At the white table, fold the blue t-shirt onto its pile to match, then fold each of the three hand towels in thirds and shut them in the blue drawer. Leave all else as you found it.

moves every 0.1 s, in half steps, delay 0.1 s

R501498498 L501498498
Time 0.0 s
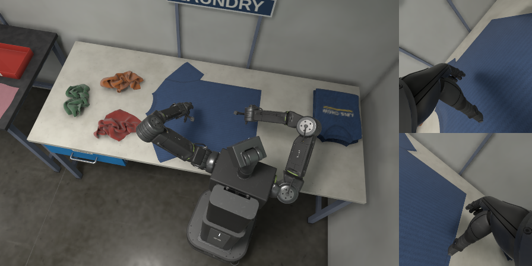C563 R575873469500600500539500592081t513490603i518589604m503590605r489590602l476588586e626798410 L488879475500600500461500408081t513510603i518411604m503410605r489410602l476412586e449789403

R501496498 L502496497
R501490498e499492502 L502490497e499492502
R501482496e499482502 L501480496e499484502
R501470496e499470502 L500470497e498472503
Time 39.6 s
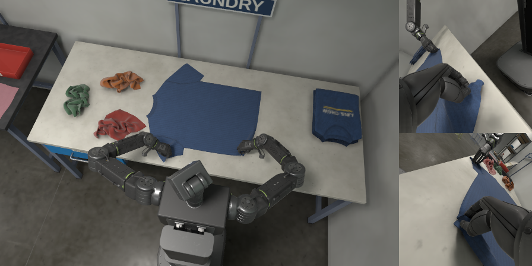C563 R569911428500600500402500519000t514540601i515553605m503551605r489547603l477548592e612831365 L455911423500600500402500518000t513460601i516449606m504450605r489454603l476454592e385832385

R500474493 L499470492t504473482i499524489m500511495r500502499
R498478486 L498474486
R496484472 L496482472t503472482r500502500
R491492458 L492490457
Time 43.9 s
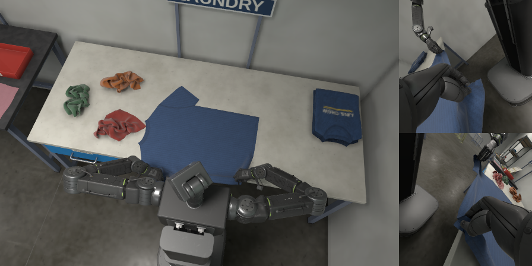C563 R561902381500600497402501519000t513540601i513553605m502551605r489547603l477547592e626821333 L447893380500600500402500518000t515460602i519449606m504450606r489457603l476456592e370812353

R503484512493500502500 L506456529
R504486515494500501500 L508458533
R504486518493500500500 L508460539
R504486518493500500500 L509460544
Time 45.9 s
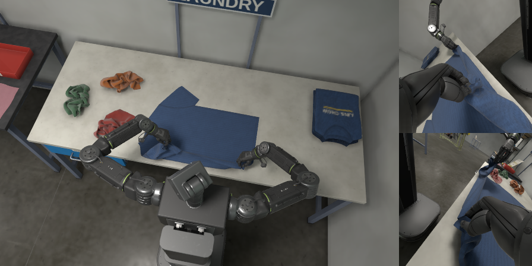C563 R565896403497597477402501519000t513540601i513553605m502550605r489546603l477547592e620822353 L456874429500600499402500518000t515460602i519449606m504450606r489457603l476456592e383823385

R508506533494500501500 L517518578
R508508533494500501500 L515520576
R507510530494500501500 L515524574
R507510530494500501500 L515528571e551514548
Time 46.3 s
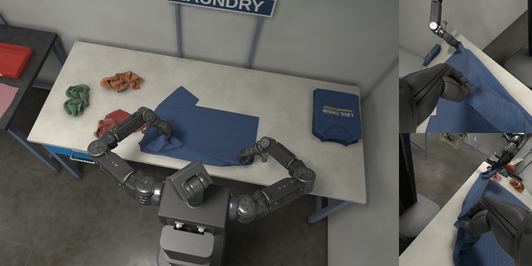C563 R567897408496596474402501519000t513540601i513553605m502550605r489546603l477547592e618823357 L459877441500600499402500518000t515460602i519449606m504450606r489457603l476456592e389826392

R508510529494500501500 L514532568
R507512528494500501500 L514534565
R505514526493500500500 L513538562
R505514524494500501500e476510539 L513540557
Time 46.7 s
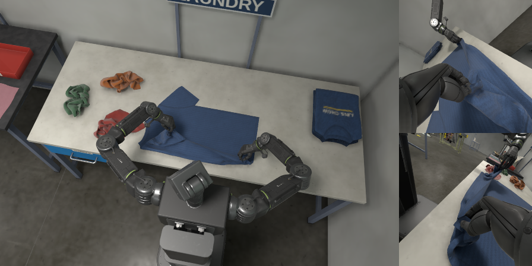C563 R568899413495595470402501519000t513540601i513553605m502550605r489546603l477547592e614825363 L461882453500600499402500518000t515460602i519449606m504450606r489457603l476456592e399829401

R505514524494500501500 L512544554
R504516521494502501500 L511546548
R506516519494502501500 L509548544
R505518516492500501500 L508550539
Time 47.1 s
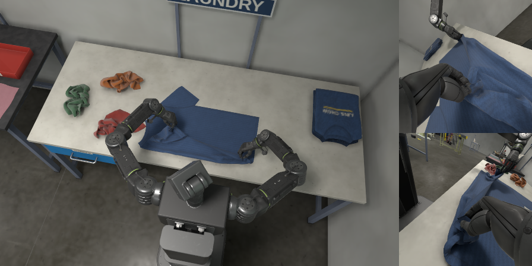C563 R569902417494594467402501519000t513540601i513553605m502550605r489546603l477547592e612826367 L463888462500600499402500518000t515460602i519449606m504450606r489457603l476456592e405832405

R504518515 L506552535
R502518514494500501500 L506554529
R503520510494500501500 L505556524
R502520507494500501500 L504556518
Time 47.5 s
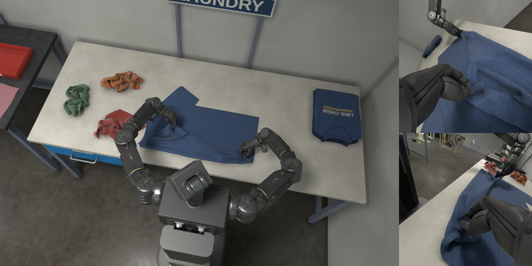C563 R569905420493593463402501519000t513540601i513553605m502550605r489546603l477547592e608829370 L464897468500600499402500518000t515460602i519449606m504450606r489457603l476456592e414836408

R502520504494500501500 L503556512
R500518503493500500500 L501554508
R500514500494500501500 L500538503
hold
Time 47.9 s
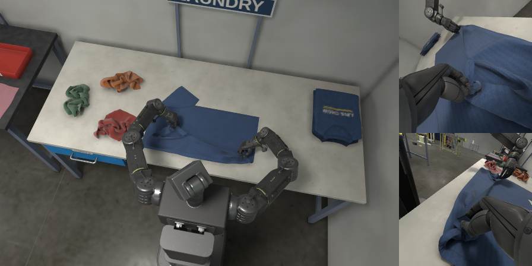C563 R570908421493591460402501519000t513540601i513553605m502550605r489546603l477547592e605832373 L465906471500600500402500518000t515460602i519449606m504450606r489457603l476456592e422841410

hold
hold
hold
hold
hold
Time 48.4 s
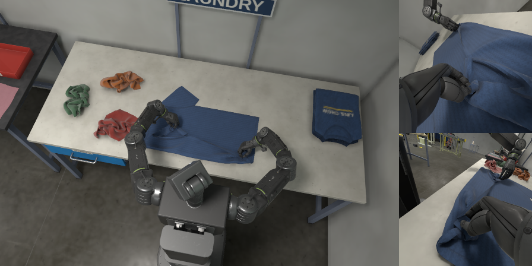C563 R569909421493591458402501519000t513540601i513553605m503550605r490546602l477547592e604833374 L465909471500600500402500518000t515460602i519449606m504450606r489457603l476456592e424842410

L498498499
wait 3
R499494492 L496484485
R498488483 L494468471e448480489
R497482478 L491456458
R496478475 L490450453
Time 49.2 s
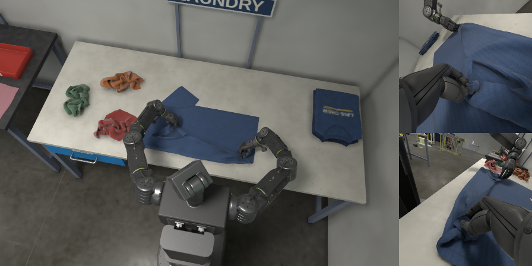C563 R569908420493591458402501519000t513540601i513553605m503550605r490546602l477547592e605833373 L464907470499600500402499518000t515460602i519449606m504450606r489457603l476456592e421841410

R496478475 L490450450
R496478475 L490448453
R496478475 L492448454
R496478475 L491448456
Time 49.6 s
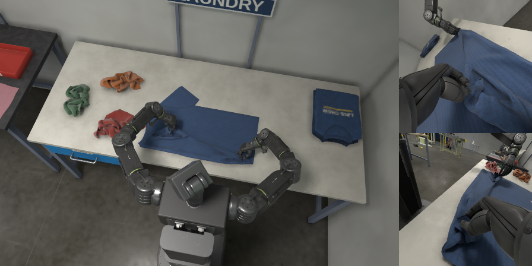C563 R569905417493591459402501519000t513540601i513553605m503550605r490546603l477547592e608830370 L463900463499600501402499518000t515460602i519449606m504450606r489457603l476456592e409837405

R498478476 L491450456
R496478475 L490450453
R496480472 L488454446
R495482466e516482482 L487458438
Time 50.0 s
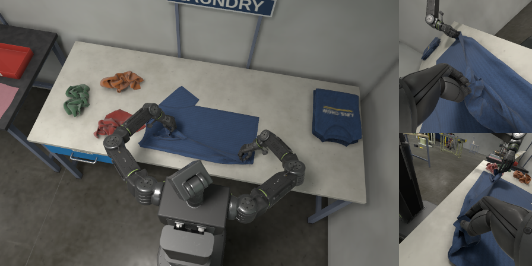C563 R569902413493591459402501519000t513540601i513553605m503550605r490546603l477547592e612828366 L461892456499600501402499518000t515460602i519449606m504450606r489457603l476456592e401833401

R494484461 L486460432
R493484460 L485462429e452474461
R493486460 L485462429e454474461
R493486460 L485464429e457474461
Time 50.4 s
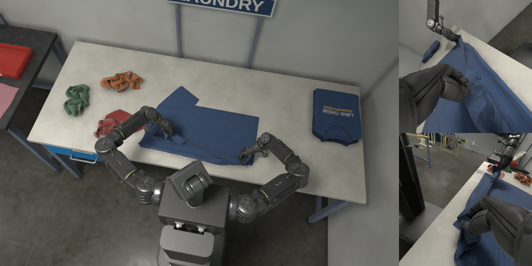C563 R568899408493591459402501519000t513540601i513553605m503550605r490546603l477547592e615825362 L459885446499600501402499518000t515460602i519449606m504450606r489457603l476456592e393829395

R494486461 L485464429
R493486460 L485466429
R493490460 L485472429
R494496461 L487480430
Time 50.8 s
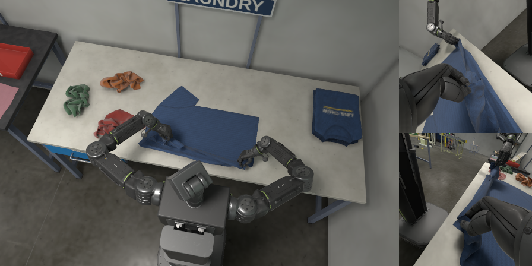C563 R567897402493591459402501519000t513540601i513553605m503550605r490546603l477547592e618823358 L457880435499600501402499518000t515460602i519449606m504450606r489457603l476456592e385825388

R493500462 L486486432
R493502462 L486490432
R493504462 L486492432
R494504465 L488494439
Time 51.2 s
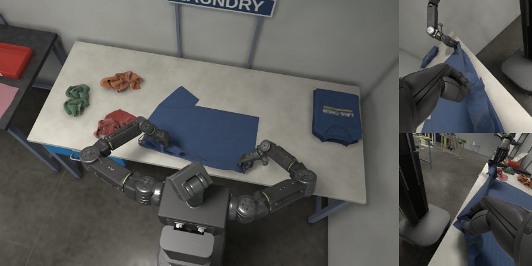C563 R566897396493591459402501519000t513540601i513553605m503550605r490546603l477547592e620823353 L455877424500600501402499518000t515460602i519449606m504450606r489457603l476456592e380823380

R498504486497500500500 L496502475494502501500
R504504508494500501500 L504514518492500501500
R507504528492500501500 L511524553489500502500
R508506536492500501500e482502541 L513528570488500503500
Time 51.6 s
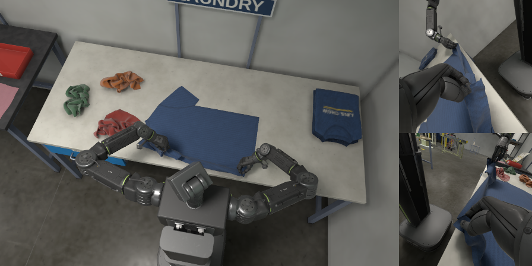C563 R565898393493590457402501519000t513540601i513553605m503550605r490546603l477547592e620824353 L454878420499600498402500518000t515460602i519449606m504450606r489457603l476456592e380823380

R510504537492500501500e481506538 L515528574488500503500
R508504536494500501500e480504540 L515528571488500503500
R509504534494500501500 L515528571489500502500e555520563
R509504534494500501500 L516530569490500503500
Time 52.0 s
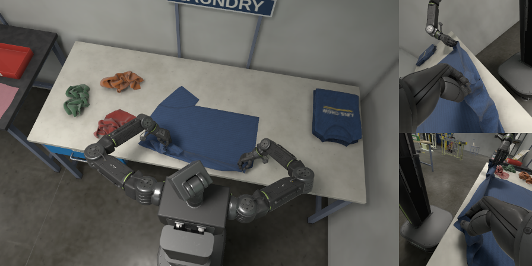C563 R567898399492588453402501519000t513540601i513553605m503550605r490546603l477547592e618824358 L456882430498600491402500519000t515460602i519449606m504450606r489457603l476456592e385826387

R509508532494500501500 L515536566490500503500
R505514526494500501500 L514544558492500504500
R504518521 L513550552493500502500
R503518520497500500500 L511552548493500502500
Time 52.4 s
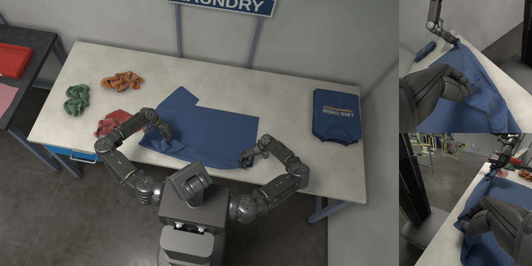C563 R568900404491586450402501519000t513540601i513553605m503550605r490546603l477547592e614826363 L458888441497599485402500519000t515460602i519449606m504450606r489457603l476456592e394830396

R504520518497500500500 L511554548493500502500
R504520518497500500500 L510554550493500502500
R504520518497500500500 L511556548493500502500e578524543
R504520518497500500500 L511556548493500502500e586518542
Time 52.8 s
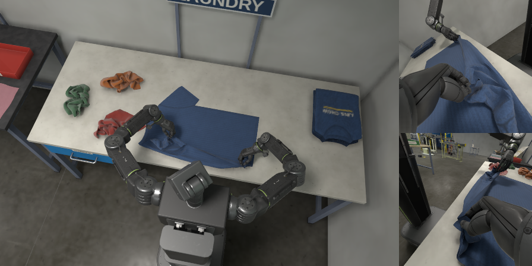C563 R568903407491585448402501519000t513540601i513553605m503550605r490546603l477547592e611829367 L460896449496598480402500519000t515460602i519449606m504450606r489457603l476456592e404835403

R504520518497500500500 L511554548493500502500e598518543
R504518518497500500500 L510550547495500504500e608520539
R503514512 L508536533e585516526
hold
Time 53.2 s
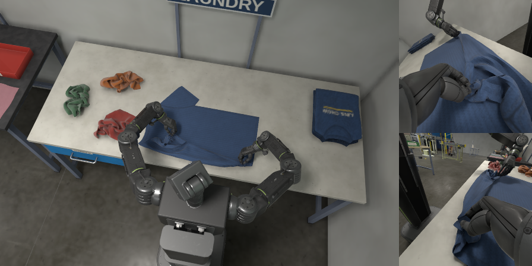C563 R569906410490584447402501519000t513540601i513553605m503550605r490546603l477547592e608832370 L462905457495597475402500519000t515460602i519449606m504450606r489457603l476456592e418838410

hold
hold
hold
hold
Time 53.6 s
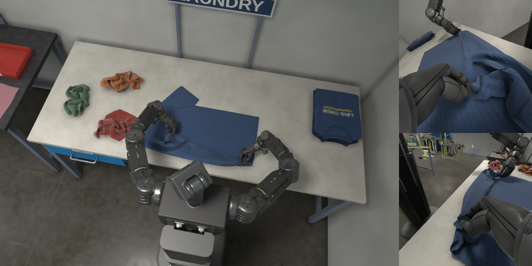C563 R569907411490584446402501519000t513540601i513553605m503550605r490546603l477547592e607832371 L462908459494597475402499519000t515460602i519449606m504450606r489457603l476456592e424839411

hold
hold
R498500499
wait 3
R500500500 L511500508507500498500
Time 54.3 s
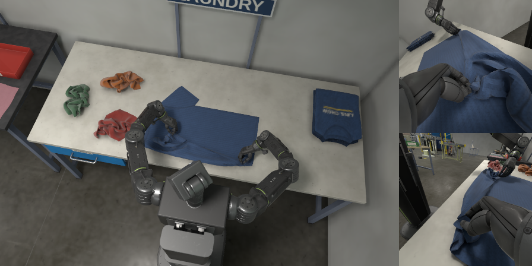C563 R569907412490584446402501519000t513540601i513553605m503550605r490546603l477547592e607833371 L462908459494597475402499519000t515460602i519449606m504450606r489457603l476456592e424839411

R500500503 L524500518515500496500
R501502506 L534502525521500496500
R501502506 L537502528524498495500
R501502506 L537502528526500495500
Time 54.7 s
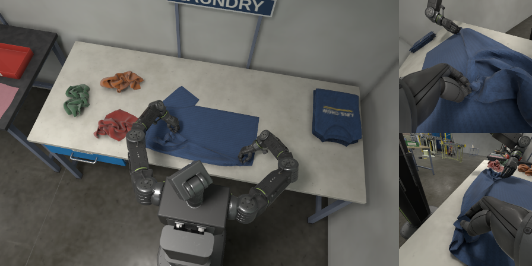C563 R569908412490584446402501519000t513540601i513553605m503550605r490546603l477547592e606833372 L466908463496598482402499519000t515460602i519449606m504450606r489457603l476456592e425839412

R500502503 L535502526525500494500
R500502503 L526500519518500496500
hold
hold
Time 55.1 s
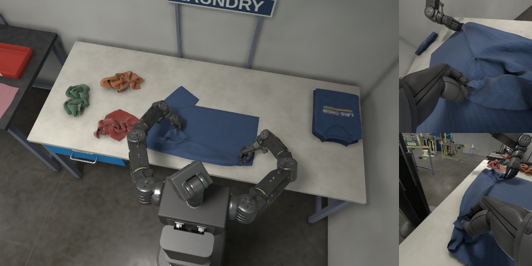C563 R569908413490584446402501519000t513540601i513553605m503550605r490546602l477547592e605833372 L471909468498600494402500519000t515460602i519449606m504450606r489457603l476456592e426840412

L501498498503500500500
hold
hold
hold
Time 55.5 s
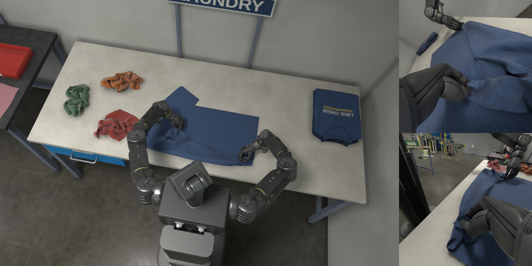C563 R570908413490584446402501519000t513540601i513553605m503550605r490546602l477547592e605834373 L471909468499600495402500519000t515460602i519449606m504450606r489457603l476456592e426840412

R502500497t503520489i504481493m501492497 Lt503475484i498522490m500511495
Rt503517491i503482494m501493497 Lt501488494i498514495m500507497r500497500l500497500
R505500496t501511495i502486496m501495498r500501500l500501500 Lt499506501i500503498m499500499r500493500l500494500
R505500496t498498500i500493498m501499499r500504500l500504500 Lt499511503i501501500m499500500l500494500
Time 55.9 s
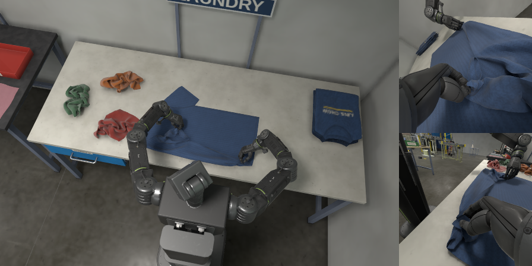C563 R570908413490584446402501519000t515540601i517553606m503550605r490546602l477547592e605834373 L471909468499600495402500519000t514461602i517449606m504450606r489455602l476454592e426840412

R506500495t498486503i501501499m500504500r500507499l500508500 Lt499517503i501495500m499494500r500491500l501493500
R506498495t497487503i500499499m500502500r500505500l500505500 Lt499511502i500497500m500497500r500496500
R505498496t498483502i500507500m500507501r500510500l500508500 Lt500509501i500493500m500494500r500493500l500492500
R505498496t499494501i500503501m500503501r500507500l500503500 Lt500501500i500499500m500499500r500498500l500497500
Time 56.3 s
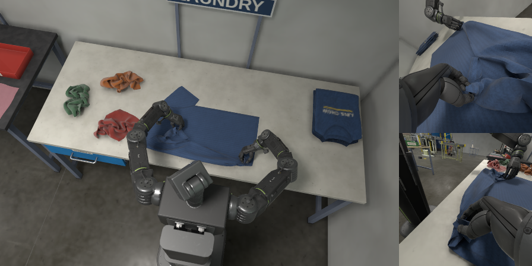C563 R571908413490584446402501519013t513527604i518552605m503553605r490552602l477554592e605834372 L471909468499600495402500519016t512476605i518447605m503447605r489447603l477446592e426840412

R505498496t500493500i500507500m500508500r500512500l500508500 L498498499t500505500i500494500m500494500r500494500l500493500
R507498498t500499500i500502500m500504500r500507500l500503500 L496498499t500500499i500499500m500499500r500499500l500498500
R507498498t500494500i500506500m500509500r500510500l500507500 L494496501t500506500i500494500m500494500r500494500l500494500
R507498498t500498500i500502500m500504500r500504500l500502500 L493496500t500501500i500499500m500499500r500499500l500499500
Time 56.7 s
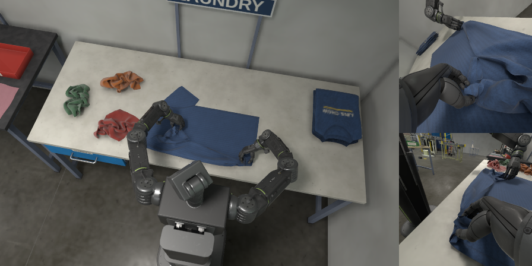C563 R572908413490584446402501519027t512520604i518559605m503560605r490563602l477561592e606834372 L471909468499600495402500519024t512479604i518442606m503442605r489442603l477440592e426840412

R506498499t500493500i500506500m500508499r500508500l500506500 Lt500507500i500494500m500494500r500494500l500494500
R506498499t500498500i500502500m500502500r500503500l500502500 L493498500t500502500i500499500m500499500r500499500l500499500
R507498498t500494500i500506500m500504500r500505500l500506500 Lt500507500i500494500m500494500r500494499l500494500
R507498498t500497500i500503500m500500501r500499500l500503500 L494498501t500501500i500499500m500499500r500499499l500499500
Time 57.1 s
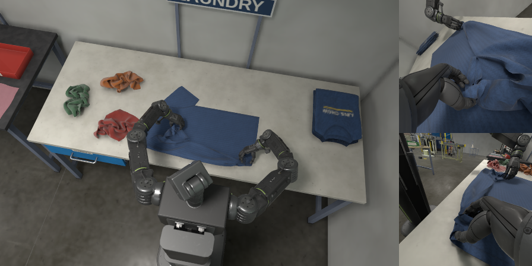C563 R573908413490584446402501519039t512514604i518565605m503567605r490570602l477567592e606834372 L470909469499600495402500519034t512484605i518437606m503437605r489437602l477435592e426840412

R508498499t500494500i500506500m500504500r500501500l500505500 L494496501t500506500i500494500m500494500r500494500l500494500
R507494500m500503500l500504499 L493492500t500506500i500494500m500494500r500494500
R506476505512500497500 L494476498l500496500
R505456514524500495500 L494456495503500500500l500497500
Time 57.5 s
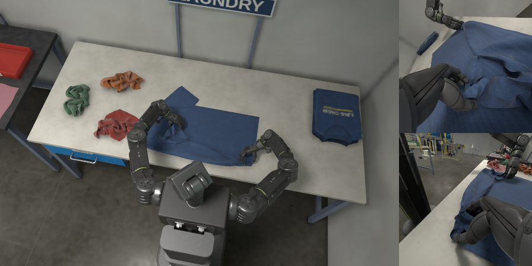C563 R574907413490584446402501519049t512509605i518570605m503571605r490571602l477572592e606834372 L469908469499600495402500519046t512490605i518431606m503431605r489431602l477429592e426840412

R504440518535500494500e537448470 L495442494
R503434520540500493500 L495434494504500498500e462464497
R503432520542500491500 L495432494
R503432522540500493500 L496432495503500500500
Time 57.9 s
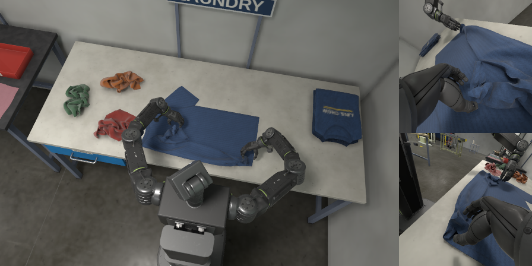C563 R575899417494593463402501519050t512509605i518570605m503571605r490571602l477573591e611827367 L469900469499600497402499519049t512492605i518430606m503430605r489429602l477427592e421836411

R504434521540500493500 L496432495503500500500
R504434521540500493500 L496432495503500500500
R504434521540500493500 L496432492504500498500
R503436520539500492500 L495434494
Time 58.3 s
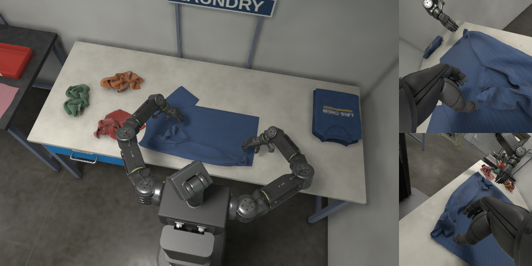C563 R576889421498599484402501519050t512509605i518570605m503571605r490571602l477573591e617820360 L468889468499600499402499519049t512492605i518430606m503430605r489429602l477427592e415830411

R502454514529500494500 L496454495
R500472507 L498474496
L500490497
hold
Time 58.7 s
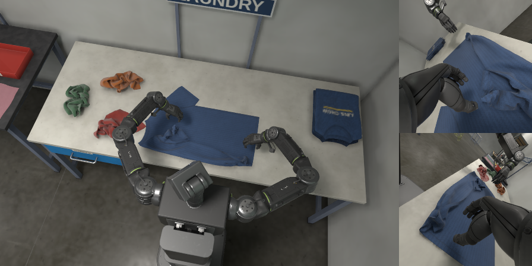C563 R577882424501600500402501519050t512509605i518570605m503571605r490571602l477573591e620817355 L468882468500600500402500518049t512492605i518430606m503430605r489429602l477427592e412827410

hold
hold
hold
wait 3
R495516486i500499500m500499500r500499500l500499500 L498518496l500501500
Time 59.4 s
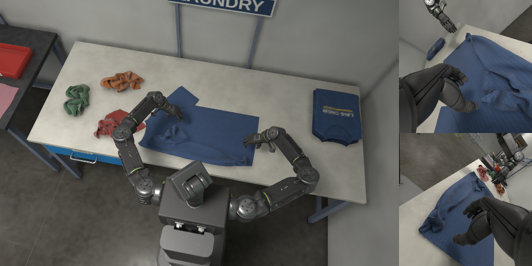C563 R577882424501600500402501519050t512509605i518570605m503571605r490571602l477573591e620817355 L468882468500600500402500519049t512492605i518430606m503430605r489429602l477427592e412827410

R492534477t500501500i500498500m500498500r500498500l500498500 L497534498t500499500r501501500
R491550468t501506500m500499500e502512494 L495550496i500501500m500501500e512518501
R490556467t500502500i500498500m500498500r500498500l500498500 L495554496i500499500r500501500l500501500
R491558466t501506500i500497500m500498500 L495556496t501495500i500502500m500502500
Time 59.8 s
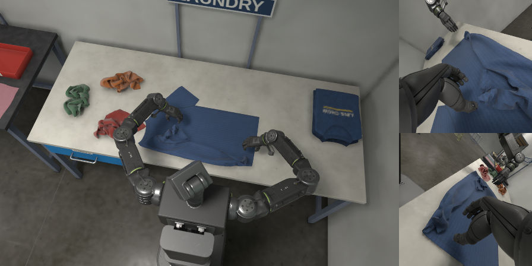C563 R576887421501600500402501519045t513512605i518569605m503570605r490569602l477571591e620818354 L467887468500600500402500519048t512491605i518430606m503430605r490430602l477428592e413829410

R491558466t501512498i500493499m500495499r500498500l500498500 L496556495t500499500i500501500m500501500r500501500
R489556464t500501500i500499500m500499500 L495556496t500495500i500503500m500502500
R489556464i500501500m500499500r500498500l500498500 L495558494t500501500i500501500m500501500l500501500
R491556466i500502500 L494556495
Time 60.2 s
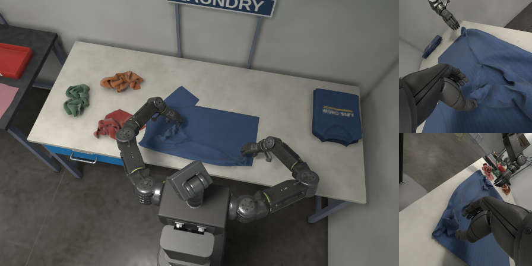C563 R574897416501600500402501519036t513517604i518565605m503566605r490567602l477569591e621821352 L467896468500600500402500519043t513487605i518432606m503432605r490431602l477429592e415832410

R490554467t500497500m500499500 L495554494
R492538477 L495538496
R496522485
hold
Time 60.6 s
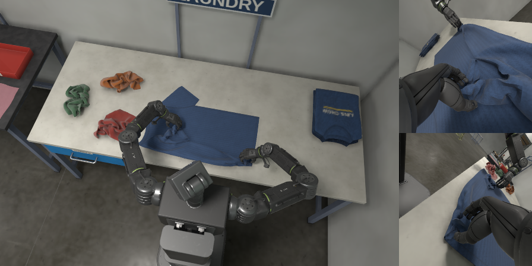C563 R573905412501600500402501519040t513513604i518566605m503566605r490566602l477568591e621824350 L466905467500600500402500519044t513489605i518432606m503432605r490431602l477430592e417837409

L500502497
hold
R498498499
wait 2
R497498500
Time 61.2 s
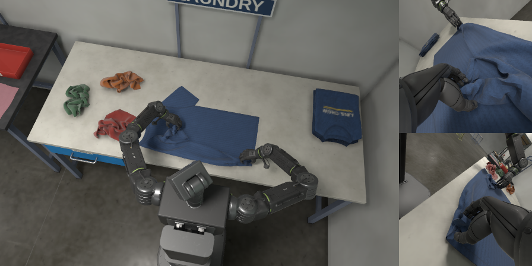C563 R573905411501600500402501519040t513513604i518566605m503566605r490566602l477568591e621825350 L466905467500600500402500519044t513489605i518432606m503432605r490431602l477430592e417838410

hold
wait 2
Rt500503500i500497500m500497500r500498500l500498500 Lt500498500i500502500m500502500r500503500l500501500
Rt500505500i500498500m500499500r500494500l500495500 Lt500493499i500504499l500502500
Rt501516497i500492499m500496499l500495500 Lt500498500i500502500r500502500l500501500
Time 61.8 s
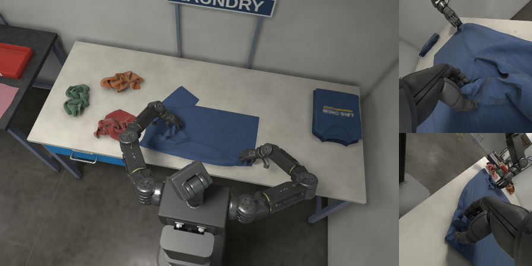C563 R573905412501600500402501519036t513515604i518564605m503564605r490564602l477565591e621825351 L466905467500600500402500519040t513487604i518434605m503434605r490433602l477431592e417838409

Rt500503500i500499500m500499500r500498500l500498500 Ll500501500
Rt501510498i500494499m500495499r500496500l500496500 Lt500499500i500502500m500503500r500503500
Rt499495502i500500501m500499501r499500500l500500501 Lt501493499i500504499m500502499l500503500
Rt500503500i500498500m500499500r500496500l500496500 Lt500498500i500502500m500502500r500502500l500500499
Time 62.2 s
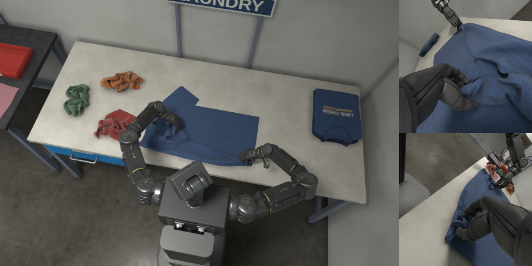C563 R573905412501600500402501519023t513524603i518559604m503561604r490560602l477561591e621825351 L466905467500600500402500519037t513485604i518436605m503435605r490435602l477432592e417838409

Rt499494501i500502501m500500501r500502500l500501500 Lt500493499i500504500m500503500r500504500l500505500
Rt500498500i500498500m500498500r500499500l500499500 Lt500500501i500502500m500502500r500503500l500501500
Rt500502500i500499500m500499500r500497500l500497500 Lt500498500r500506500l500506500
Rt501510498i500495499m500498499 Lt501490498i500505499m500503499r500505500l500507500
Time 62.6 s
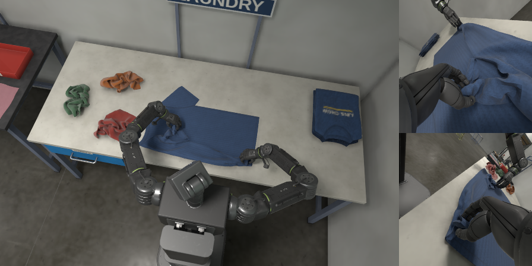C563 R573905412501600500402501519026t513521604i518559605m503560605r490559602l476561592e621825351 L466905467500600500402500519029t513481604i518440605m503438605r490439602l477435592e417838409

Rt500502500i500497500m500496500l500498500 Lt500499500i500501500m500501500r500502500l500503500
Rt501510497i500494498m500496499r500497500l500497500 Lt501488497i500506499m500503499r500502500l500503500
Rt502520492i499488496m500493498r500497500l500497500 Lt499504501i500500501m500501501r500499500l500499500
Rt503530485i499483494m500491497r500497500l500496500 Lt500496499i500502500m500501500r500503500l500503500
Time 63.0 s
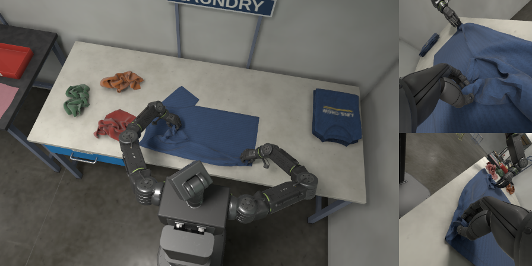C563 R573905412501600500402501519012t514530602i518553604m503556604r490555602l476556592e621825351 L466905467500600500402500519018t514472603i518444604m503441604r490443602l477441592e417838409

Rt503524487i499485495r500497500 Lt501484494i499509498m500505499l500503500
Rt503521488i500484494m500493498r500497500l501497500 Lt504469485i499517494m501510497r500503500l500504500
Ri500482493r500497500l501497500 Lt504472485i499517494m501510497r500503500l500503500
Rt503521487i499481493m501493498r500497500l500497500 Li500515494m500508497r500503500l500503500
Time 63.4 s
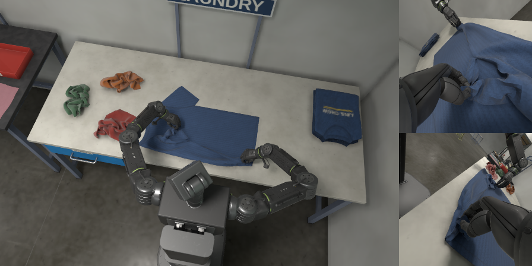C563 R573905412501600500402501519000t515540600i518552604m503551603r490551602l477552592e621825351 L466905467500600500402500519000t514460599i517449604m504447603r490446602l477444592e417838409

Rt502522486i498480492m501492497r500497500l500497500 Lt503481489m500506498r500504500l500503500
Rr500497500 Lt503481489i500518493l500503500
Rt504523486i502479492m500493497l500498500 Li499519493m500505499r500503500l500503500
Lt502480488i498520492m500506499r500503500l500503500
